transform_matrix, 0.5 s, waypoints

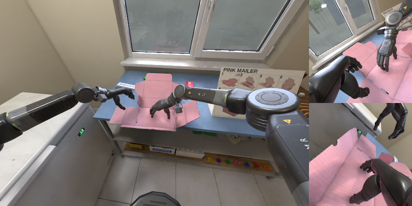R 557 23 16, 1 2 -100, 5 100 2, 89, tips 14 -5 124, 21 98 126, 4 99 126, -13 99 122, -28 99 105. L 546 208 130, 14 -36 -92, -84 45 -30, 62, tips 15 -9 124, 21 -85 125, 4 -85 125, -13 -86 122, -28 -88 109. Base. Head 6 38. Camera 125 10 544, 72 8 -69, 11 -99 -1
right matrix: -0.999 0.051 0.013 0.557 0.051 0.999 0.019 0.023 -0.012 0.019 -1.000 0.016; gripper: 0.089; thumb: 0.014 -0.005 0.124; index: 0.021 0.098 0.126; middle: 0.004 0.099 0.126; ring: -0.013 0.099 0.122; little: -0.028 0.099 0.105
left matrix: -0.521 -0.842 0.137 0.546 -0.817 0.447 -0.363 0.208 0.245 -0.301 -0.922 0.130; gripper: 0.062; thumb: 0.015 -0.009 0.124; index: 0.021 -0.085 0.125; middle: 0.004 -0.085 0.125; ring: -0.013 -0.086 0.122; little: -0.028 -0.088 0.109
base: 0.000 0.000 0.000
head: 0.106 0.664

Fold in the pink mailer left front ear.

right matrix: -0.999 0.043 0.001 0.554 0.043 0.999 -0.007 0.021 -0.001 -0.007 -1.000 0.002; gripper: 0.074; thumb: 0.012 0.003 0.125; index: 0.021 0.099 0.125; middle: 0.004 0.094 0.127; ring: -0.012 0.099 0.121
left matrix: -0.761 -0.562 0.324 0.450 -0.649 0.659 -0.380 0.196 0.000 -0.500 -0.866 0.094; gripper: 0.063; thumb: 0.015 -0.008 0.124; index: 0.021 -0.086 0.125; middle: 0.004 -0.086 0.125
